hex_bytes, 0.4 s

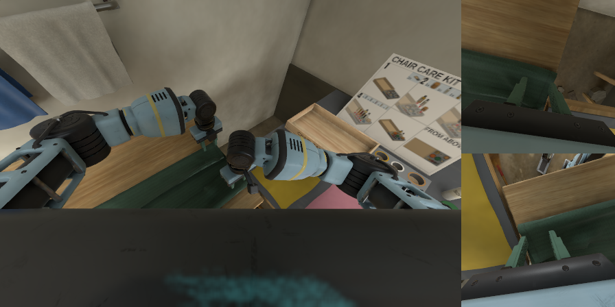R 25 526 218, -1 100 0, -80 0 -60, 44. L -89 527 382, 0 100 0, 81 1 59, 44. Base. Head 0 57. Camera 1351, 0 84 54, 100 0 0

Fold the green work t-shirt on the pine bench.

8088088C880080080099C7F37E28BC8008008009A3800800800800800
